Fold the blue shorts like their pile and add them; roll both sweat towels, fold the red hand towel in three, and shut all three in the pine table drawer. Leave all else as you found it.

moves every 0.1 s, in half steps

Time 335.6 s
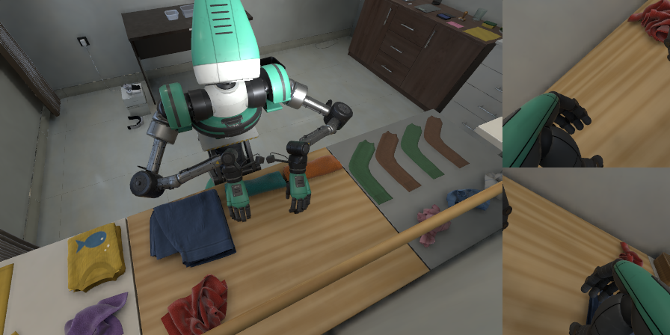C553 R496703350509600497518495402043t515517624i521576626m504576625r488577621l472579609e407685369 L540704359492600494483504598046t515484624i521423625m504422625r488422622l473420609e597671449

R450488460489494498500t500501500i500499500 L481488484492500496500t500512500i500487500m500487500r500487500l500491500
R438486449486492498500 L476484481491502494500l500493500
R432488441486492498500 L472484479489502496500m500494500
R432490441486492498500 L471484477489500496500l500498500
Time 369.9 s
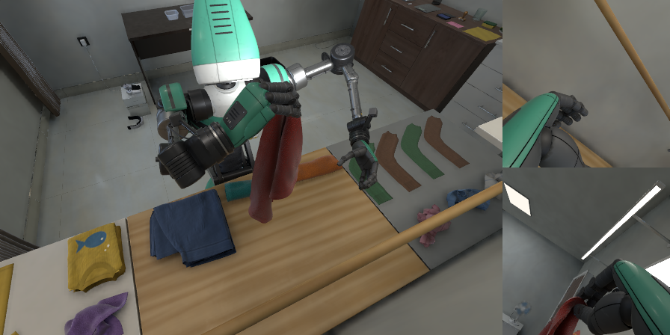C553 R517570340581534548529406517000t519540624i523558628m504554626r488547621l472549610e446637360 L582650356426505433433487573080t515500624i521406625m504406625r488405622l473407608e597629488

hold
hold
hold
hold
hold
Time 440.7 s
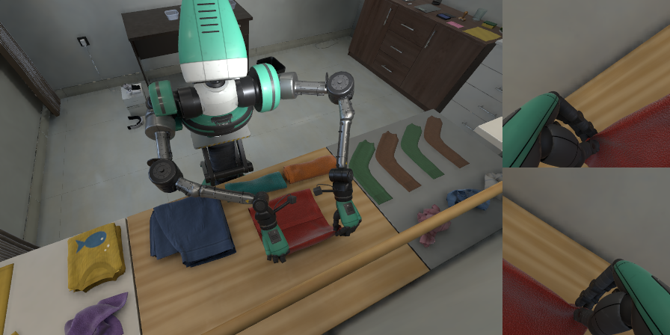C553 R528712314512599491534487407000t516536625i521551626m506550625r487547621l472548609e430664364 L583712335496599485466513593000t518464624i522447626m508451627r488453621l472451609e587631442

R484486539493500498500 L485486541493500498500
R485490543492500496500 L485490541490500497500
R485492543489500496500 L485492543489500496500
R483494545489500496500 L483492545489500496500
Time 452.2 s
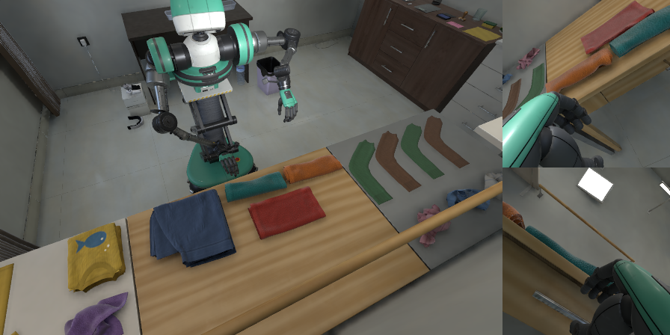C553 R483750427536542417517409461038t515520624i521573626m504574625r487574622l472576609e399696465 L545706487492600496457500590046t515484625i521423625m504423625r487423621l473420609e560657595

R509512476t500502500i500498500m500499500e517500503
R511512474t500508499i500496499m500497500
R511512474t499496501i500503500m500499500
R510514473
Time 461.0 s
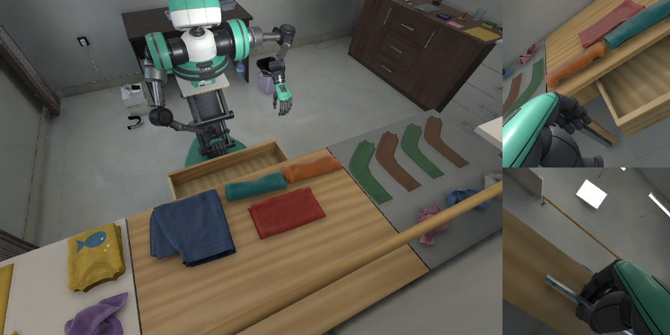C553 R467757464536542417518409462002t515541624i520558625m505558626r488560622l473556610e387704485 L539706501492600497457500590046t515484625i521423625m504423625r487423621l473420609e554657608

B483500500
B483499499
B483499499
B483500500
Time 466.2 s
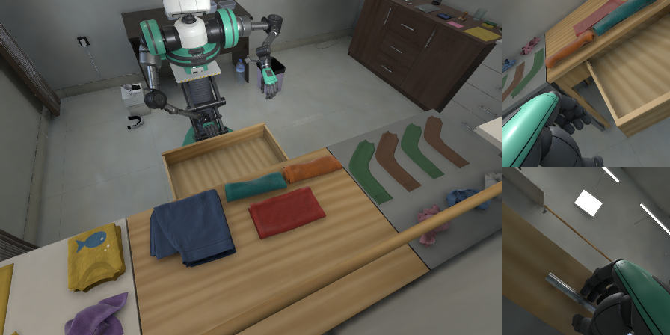C553 R452757497535542416520409463032t515525624i520574625m504571625r487572622l473570610e373704519 L524706535492600496457500590046t515484625i521423625m504423625r487423621l473420609e539657642

Ri501507500m500508500r500507500l500511500
Ri501501500
Ri500498500r500502500
hold
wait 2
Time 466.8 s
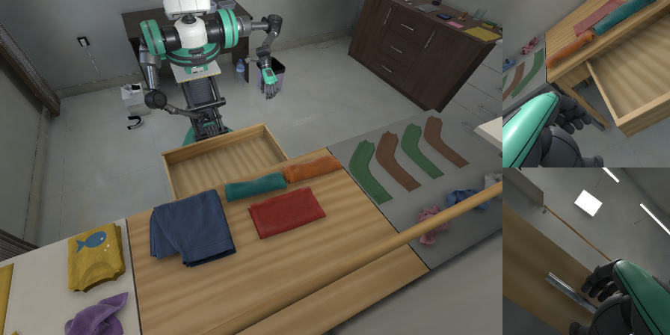C553 R452757497535542416520409463044t515517624i521576625m504576625r487577621l473579610e373704519 L524706535492600496457500590046t515484625i521423625m504423625r487423621l473420609e539657642

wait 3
R498496504500500497500
R496494505501500494500e489506506
R496496505e484508509
R498498504e487508509
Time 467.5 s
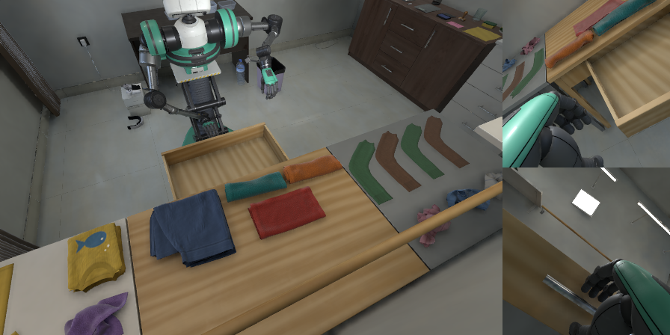C553 R452756498536542417518409462044t515517624i521576625m504576625r487577621l473579610e371705520 L524706535492600497457500590046t515484625i521423625m504423625r487423621l473420609e539657642

R498496504e490506507
Re489506508
R498496507
R496494511e488506507
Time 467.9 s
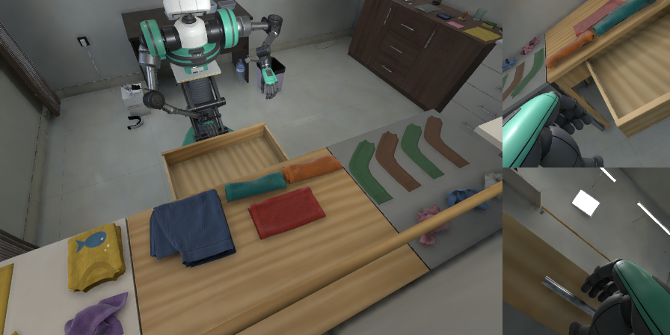C553 R451756499536542417518409462044t515517624i521576625m504576625r487577621l473579610e369706522 L524706535492600496457500590046t515484625i521423625m504423625r487423621l473420609e539657642

R491492519e486506508
R492492516
hold
hold
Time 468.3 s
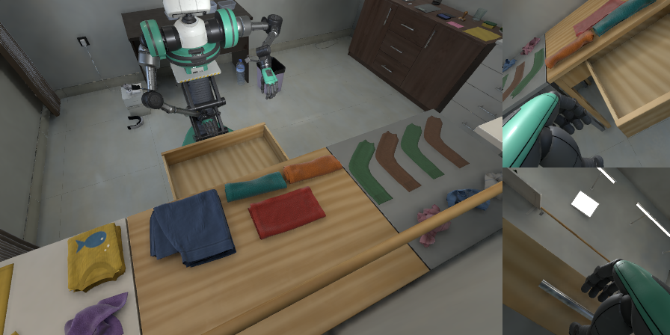C553 R450755502536542417518409462044t515517624i521576625m504576625r487577621l473579610e366707523 L524706535492600496457500590046t515484625i521423625m504423625r487423621l473420609e539657642

hold
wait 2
R498502501
hold
hold
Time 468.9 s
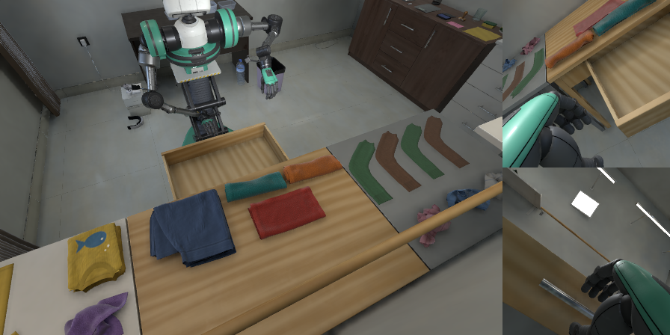C553 R450755502536542417518409462044t515517624i521576625m504576625r487577621l473579610e366707523 L524706535492600496457500590046t515484625i521423625m504423625r487423621l473420609e539657642

hold
R501496502t500497500i500503500m500503500r500503500l500503500
hold
hold
hold
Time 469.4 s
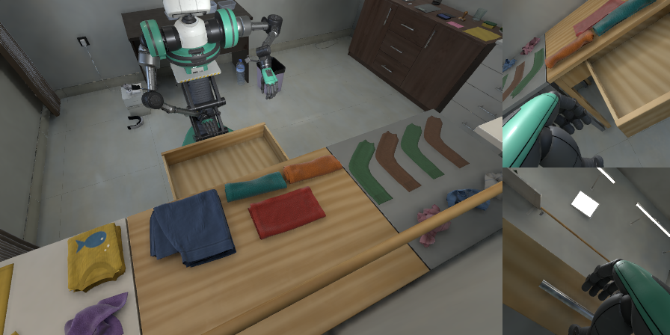C553 R450755502536542417518409462049t515515624i521579625m504579625r487580621l473581610e366707523 L524706535492600496457500590046t515484625i521423625m504423625r487423621l473420609e539657642

hold
R497478500507500502500
R495452496514500505500
R492428493521498505500
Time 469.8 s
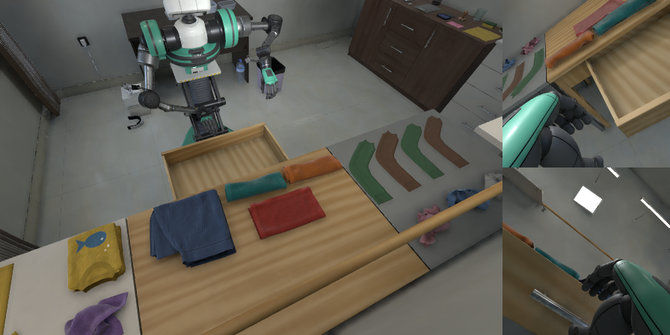C553 R450748502535548420520412456049t515514624i521579625m504579625r487580621l473581610e363705520 L524706535492600496457500590046t515484625i521423625m504423625r487423621l473420609e539657642

R492414489528498507500e449448458
R491408482530498510500e451440457
R493414473532498513500e453440463
R494422465534498512500e453442470
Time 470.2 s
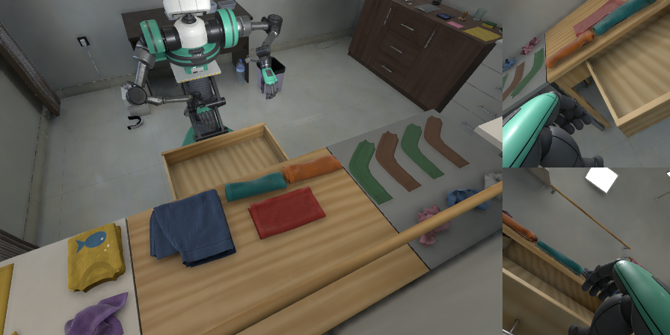C553 R448731498531568434527427437050t515514624i521579625m504579625r487580621l473581610e352693512 L524706535492600497457500590046t515484625i521423625m504423625r487423621l473420609e539657642

R495426459534498512500e458440474
R496432451534498512500e465438476
R499436441534500512500e471438477
R502442432534500512500e479438478
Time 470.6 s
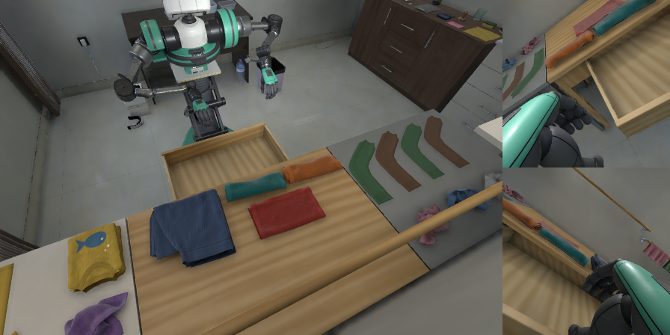C553 R447719489526583451533445423050t515514624i521579625m504579625r487580621l473582610e345680507 L524706535492600496457500590046t515484625i521423625m504423625r487423621l473420609e539657642

R503448426535500514500
R504462420537500513500
R506476421537500513500
R510488418536502511500
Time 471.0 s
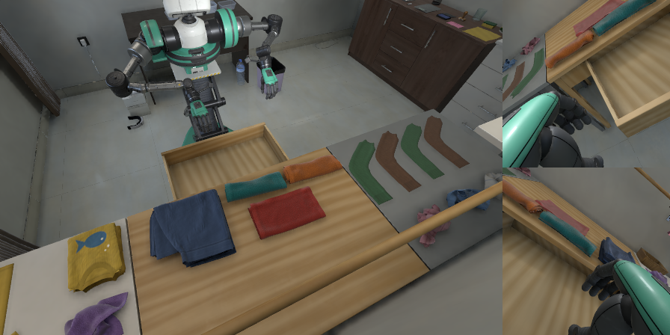C553 R448711471517596478537473411050t515514624i521579625m504579625r487580621l473582610e344670503 L524706535492600496457500590046t515484625i521423625m504423625r487423621l473420609e539657642

R513494416534502512500
R513498413535502514500e543474478
R516498411535504514500e558474477
R518498407534504512500e573482478
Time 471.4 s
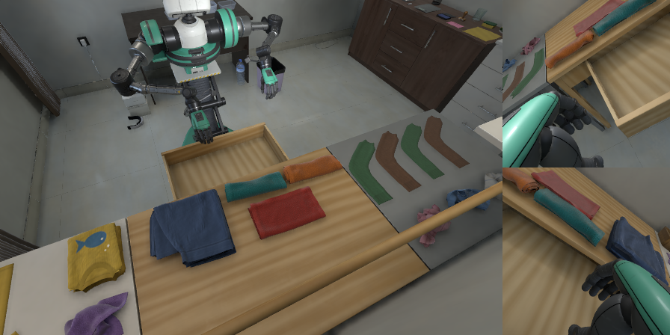C553 R451710454507600503536501407050t515514624i521579625m504579625r487580621l473582610e353664499 L524705535493600496457500590046t515484625i521423625m504423625r487423621l473420609e539657642

R520500406534504512500e586484482
R519502411531502512500
R518500420524502509500
R513502441518502507500
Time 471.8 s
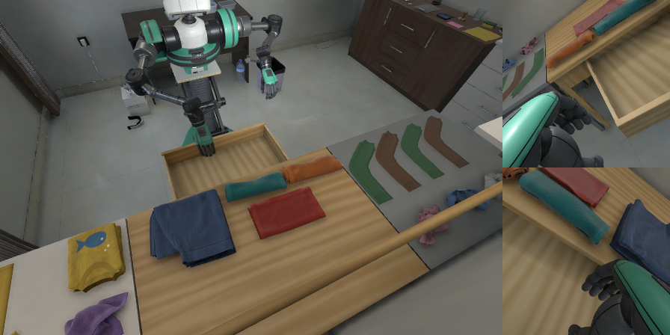C553 R454710437500597525535524409050t515514624i521579625m504579625r487580621l473582610e373661496 L524706535492600497457500590046t515484625i521423625m504423625r487423621l473420609e539657642

R509502458512502506500
R503500478505502504500
hold
hold
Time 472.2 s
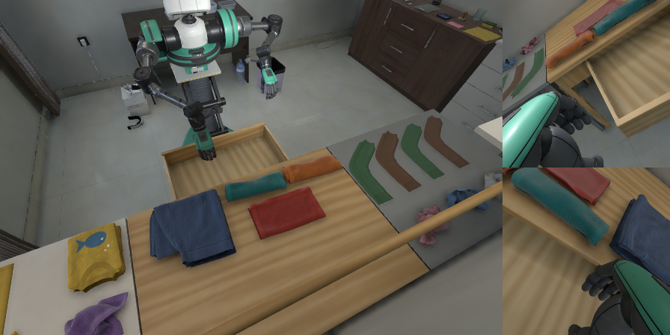C553 R455710433499596529533528410050t515514624i521579625m504579625r487580621l473582610e383659496 L524706535492600496457500590046t515484625i521423625m504423625r487423621l473420609e539657642

R498502501500500500500
hold
hold
hold
L503500500
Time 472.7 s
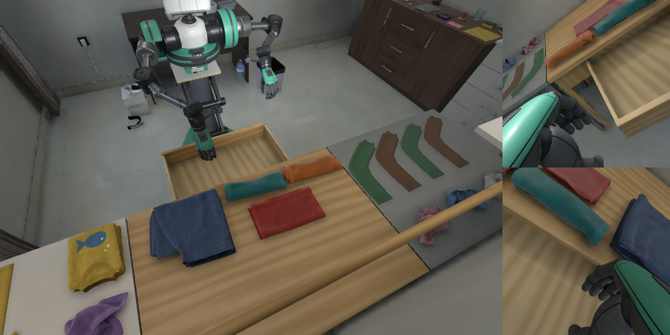C553 R455710433499596529534528410050t515514624i521579625m504579625r487580621l473582610e382660496 L524706535492600497457500590046t515484625i521423625m504423625r487423621l473420609e539657642

L507500500500498503500
L513500501500494503500
L522500499499490506500
L529502499499488506500e497512502
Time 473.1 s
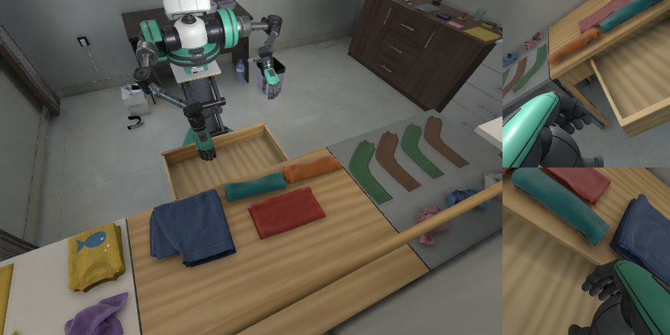C553 R455710433499596529534528410050t515514624i521579625m504579625r487580621l473582610e382660496 L527706535489599496453499588046t515484625i521423625m504423625r487423621l473420609e539658643

L533504498499486508500e496518501
L540504498498482511500e495520504
L543506498498480514500e495520504
L546508498497480517500e494526502
